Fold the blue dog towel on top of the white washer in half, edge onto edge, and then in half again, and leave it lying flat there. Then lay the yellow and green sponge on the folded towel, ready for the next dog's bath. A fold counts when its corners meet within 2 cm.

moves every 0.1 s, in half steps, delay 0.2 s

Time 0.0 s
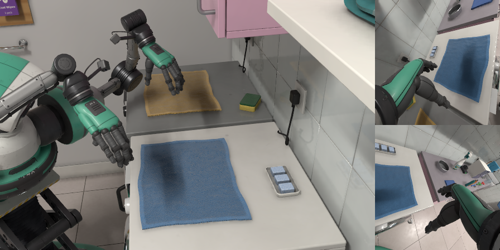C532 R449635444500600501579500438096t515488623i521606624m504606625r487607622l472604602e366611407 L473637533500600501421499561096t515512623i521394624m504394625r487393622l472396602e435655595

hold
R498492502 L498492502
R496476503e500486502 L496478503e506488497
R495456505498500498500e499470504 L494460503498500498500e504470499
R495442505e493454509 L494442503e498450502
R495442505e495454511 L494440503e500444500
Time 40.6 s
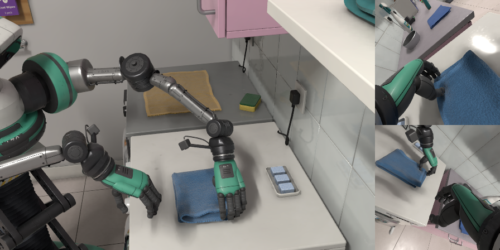C532 R465660421501600500600499507045t515517624i521576625m504576626r487577622l472579609e360622393 L517690448500600500487500599035t515477624i521428625m504427625r487427622l472425609e458623529

L502500502488500497500
L502496504475500497500
L501494508468500498500
L501496508467500496500
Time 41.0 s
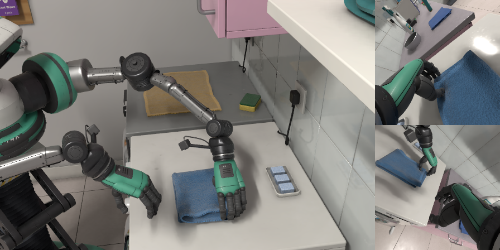C532 R465660421501600500600499507045t515517624i521576625m504576626r487577622l472579609e360622393 L517689448501599489487511599037t515479624i521428625m504427625r487427622l472425609e459623533

L501498506479500496500
L500500502492500499500
hold
Lt499501501
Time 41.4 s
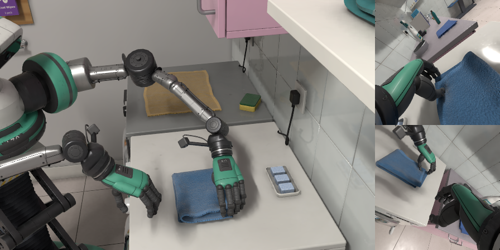C532 R465660421501600500600499507045t515517624i521576625m504576626r487577622l472579609e360622393 L517689448503597477487523596037t516479624i521428625m504427625r487427622l472425609e459624539

Lt499499500i500503500m500502500r500503500l500502500
L500502504t499495500i500505500m500505500r500505500l500504500
L499504506i500505500r500505500l500505500
L499504506t499496500i500505500m500505500r500505500l500505500e500498504
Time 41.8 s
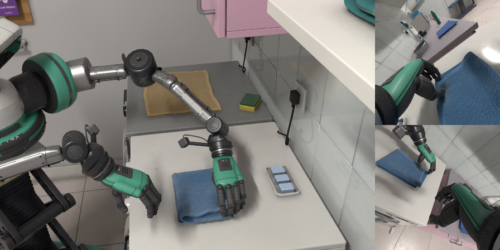C532 R465660421501600500600499507045t515517624i521576625m504576626r487577622l472579609e360622393 L517689449503597477487523596031t516476624i521431625m504431625r487431622l472428609e459624539

L499504506t500496500i500505500m500505500r500505500l500505500e500498504
L501504506i500505500m500505500r500505500l500505500e500500504
L501504506t500497500i500505500m500505500r500505500l500505500
L501502506t500497500i500505500m500505500r500505500l500506500
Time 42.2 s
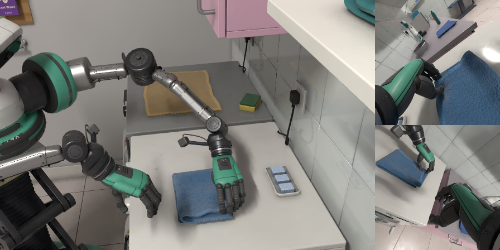C532 R465660421501600500600499507045t515517624i521576625m504576626r487577622l472579609e360622393 L517689450503597477487523596021t515472624i521437625m504436625r487437622l472434609e459623541

L499502506t499497500i500505500m500505500r500505500l500506500
L499504506t499497500i500506500m500505500r500505500l500506500
L499502506t499497501i500506500m500505500r500505500l500506500
L501502506t500497501i500506500m500505500r500505500l500506500
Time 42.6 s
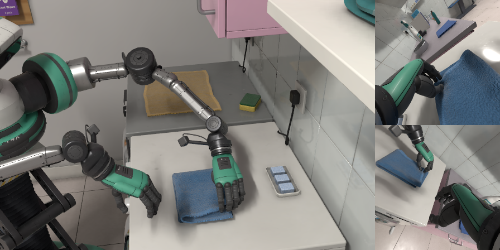C532 R465660421501600500600499507045t515517624i521576625m504576626r487577622l472579609e360622393 L517689451503597477487523596009t515467624i521444626m504443625r487444622l472442609e459623542

L500502504t500497500i500507499m500505500r500505500l500506500
L500502504t500495500i500507498m500506500r500505500l501506500
Lt500495500i500507498m500506500r500505500
Lt500494500i499503499m500506499r500504500
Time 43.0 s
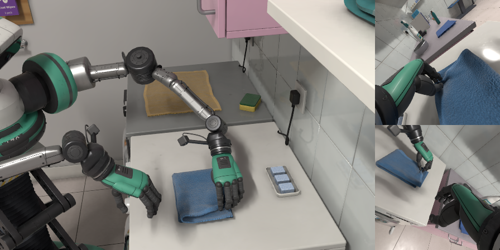C532 R465660421501600500600499507045t515517624i521576625m504576626r487577622l472579609e360622393 L516689452503597477487524596002t515464625i522447626m504448626r487450622l472450610e459623543

L500500502t501483494i498511496m501506497
L500492502t503468485i497521491m501511494
L500482502t505458476i497528487m502514492
L502470500e497496510
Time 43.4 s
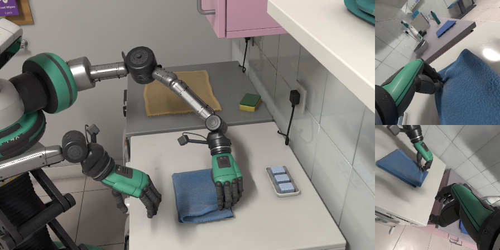C532 R465660421501600500600499507045t515517624i521576625m504576626r487577622l472579609e360622393 L516689452503597477487523596000t515463625i521448626m503449626r487453622l473451610e459622543

L500466498
L500476498
hold
Lt505458476m504513493
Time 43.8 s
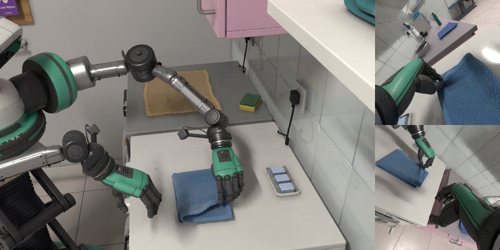C532 R465660421501600500600499507045t515517624i521576625m504576626r487577622l472579609e360622393 L517683452503597477487524596000t516462625i522448626m502451626r487453622l473451610e459621544

L500500500
L500498500
L500492498
L499488494
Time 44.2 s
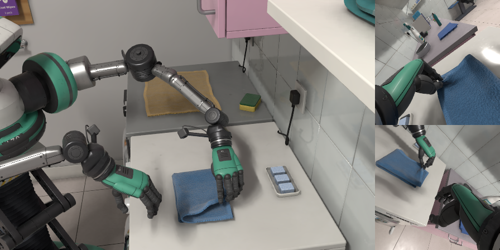C532 R465660421501600500600499507045t515517624i521576625m504576626r487577622l472579609e360622393 L517683452503597477487523596000t516462625i522448626m502451626r487453622l473451610e459621544

L501494490
L501504488
L501516490
L501522492
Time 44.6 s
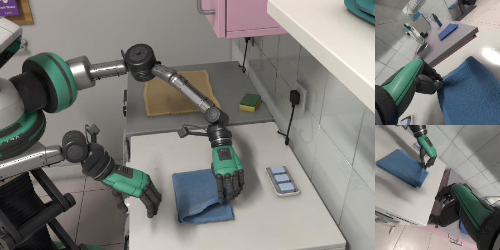C532 R465660421501600500600499507045t515517624i521576625m504576626r487577622l472579609e360622393 L517682450503597477487523596000t516462625i522448626m502451626r487453622l473451610e459621543

L499524494
L500520496
L500512500
hold
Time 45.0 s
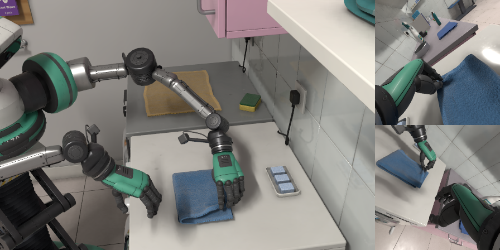C532 R465660421501600500600499507045t515517624i521576625m504576626r487577622l472579609e360622393 L517687449503597477487523596000t516462625i522448626m502451626r487453622l473451610e459624541

L500500500
hold
L500500500
Lt505459477l499500500
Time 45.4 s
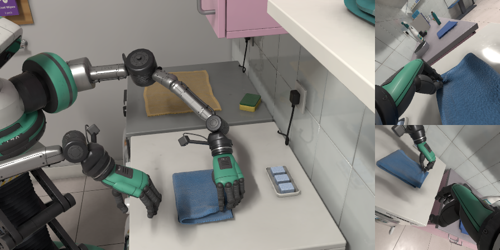C532 R465660421501600500600499507045t515517624i521576625m504576626r487577622l472579609e360622393 L517688449503597477487523596000t516462625i522448626m502451626r487453622l473451610e459624540

L500496500t503472486i498515493m502504496r499493501l498494501
L500492500t500500498i499494499m501487500r499481501l497481501
L500486498t499520500i499480500m501478500r498473500l500473500
L498480498t499524501i499477499m501479500r501480500l502479499
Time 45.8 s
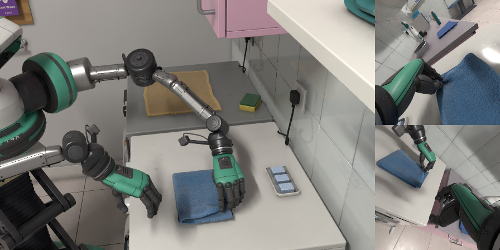C532 R465660421501600500600499507045t515517624i521576625m504576626r487577622l472579609e360622393 L517687449503597477487523596000t516461624i522446626m502447625r486445623l471443611e459623540

L498478496504500500500t500520500i500481499m502484499r502491499
L498478496508500501500t500507499i500493499r502495499l501496499
L491474489514500502500t500501500e497480478
L480474482521500504500m500499500e495478474
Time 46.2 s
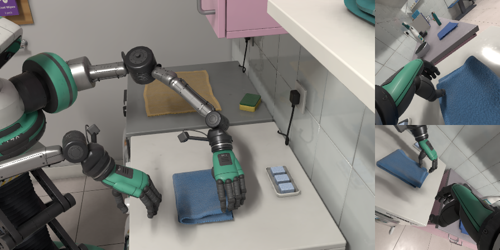C532 R465660421501600500600499507045t515517624i521576625m504576626r487577622l472579609e360622393 L517683448503598479487521597045t515483624i521423625m504424625r488425622l472422610e459621539

L471484477523500503500l500499500e494478468
L465496476523500503500e494482466
L469500477522500501500e494486464
L474504483522500501500e496498466
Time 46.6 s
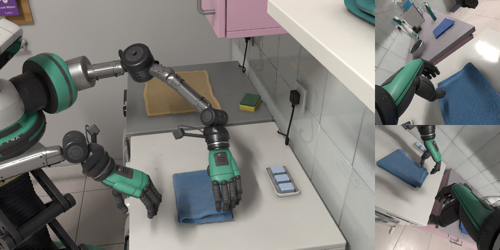C532 R465660420501600500600499507045t515517624i521576625m504576626r487577622l472579609e360622393 L512680445500600494487506599045t515483625i521423625m504423625r488423622l472421609e458616533

L482504488518500502500e499512476
L489502493510500503500e501514488
L496500496504500502500e500512498
hold
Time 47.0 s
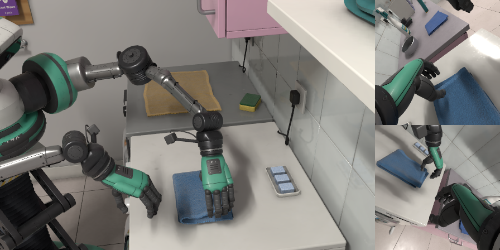C532 R465660420501600500600499507045t515517624i521576625m504576626r487577622l472579609e360622393 L508681442499600507487493599045t515483625i521423625m504423625r488423622l472421609e457617528

hold
hold
L500518502
L502538504
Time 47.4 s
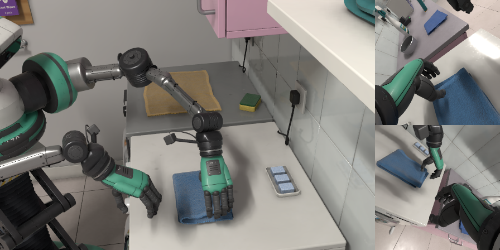C532 R465660421501600500600499507045t515517624i521576625m504576626r487577622l472579609e360622393 L508681442499600507487493599045t515483625i521423625m504423625r488423622l472421609e457618528

L501546506
L500536504500500498500
L498522504
hold
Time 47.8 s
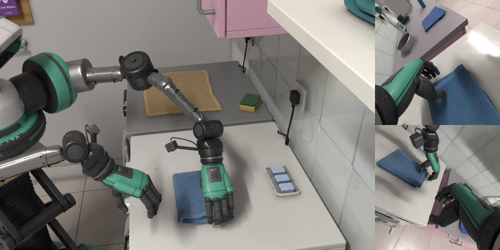C532 R465660421501600500600499507045t515517624i521576625m504576626r487577622l472579609e360622393 L508689443499600508487492599045t515483625i521423625m504423625r488423622l472421609e458622528

hold
hold
L498500504492500501500t500497500i500502501m500502501r500503500l500502500
L499502510486500500500t500495500i500504501m500504501r500505500l500505500
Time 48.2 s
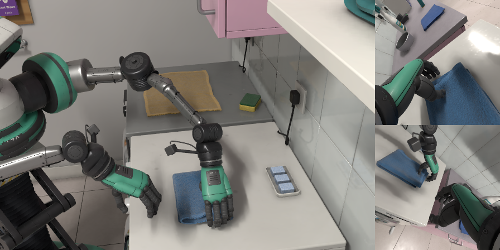C532 R465660421501600500600499507045t515517624i521576625m504576626r487577622l472579609e360622393 L508690443500600508487492599045t515483625i521423625m504423625r488423622l472421609e458622529

L499502512488500499500t500495500i500505500m500505500
L499500508t500495500i500507500m500506500r500505500l500505500
L499500506t500496500i500507500m500506500r500505500l500505500
Lt500496500i500506500m500505500r500505500l500505500
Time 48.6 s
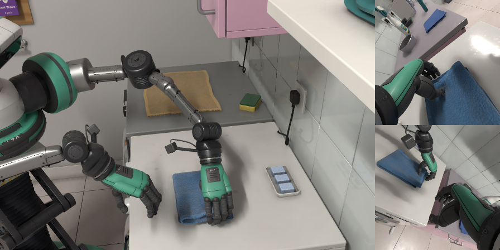C532 R465660421501600500600499507045t515517624i521576625m504576626r487577622l472579609e360622393 L508690445500600500487500599034t515477625i521429626m504429625r488428622l472426609e459622534

L499500506t500495500i500507500m500506500r500505500l500505500
L499500506t500495500i500507500m500505500r500505500l500505500
L499500506t500495500i500507500m500506500r500505500l500505500
L499500506t500495500i500507500m500506500r500505500l500506500
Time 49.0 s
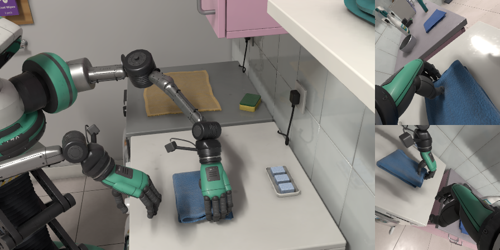C532 R465660421501600500600499507045t515517624i521576625m504576626r487577622l472579609e360622393 L508690446500600500487499599021t515472625i521438626m504436626r488435622l472433609e459622535

L499500506t500494500i500508500m500506500r500505500l500506500
L499500506t500494499i500508499m500506499r500505500l500506500
L499500506t500493499i500509498m500506499r500505500l500506500
L501502506i500508498m500506500r500505500l500506500e500494500
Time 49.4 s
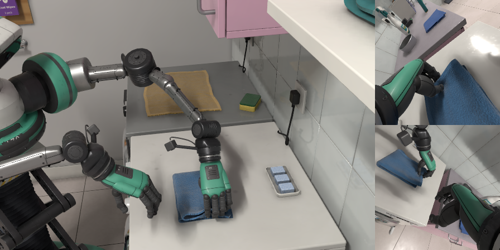C532 R465660421501600500600499507045t515517624i521576625m504576626r487577622l472579609e360622393 L507690447500600500487500599008t515467625i521446626m504444625r488442622l472441609e459622536

L500502504t500494500m500505500r500505500l501506500
L498500502t500498500i500503499m500506500r500505500l501506500
Lt500498499m500507499r500505500l500505500
L500500502t502480494i499511496m500505497r500506500
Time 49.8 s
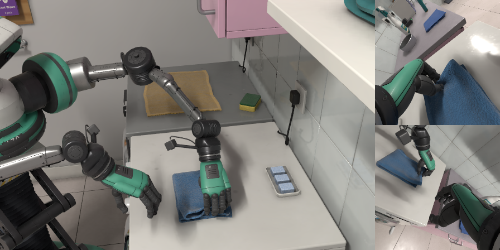C532 R465660420501600500600499507045t515517624i521576625m504576626r487577622l472579609e360622393 L507690448500600500487500599004t515467626i521449626m504448626r488447622l472448610e459621537

L500488502t504465485i498518492m501508494
L500474504t506454476i497523488m501511493
L499450508
L498436514t506457477
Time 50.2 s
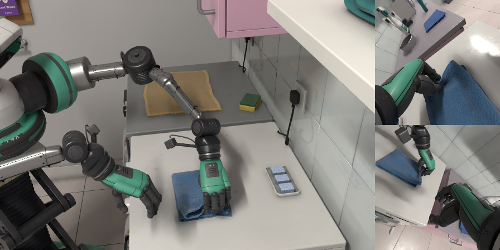C532 R465660421501600500600499507045t515517624i521576625m504576626r487577622l472579609e360622393 L507686449500600501487499599000t514464625i521450626m504450625r488453622l472451610e459619538

L497450510i497525487
hold
L500498500
hold
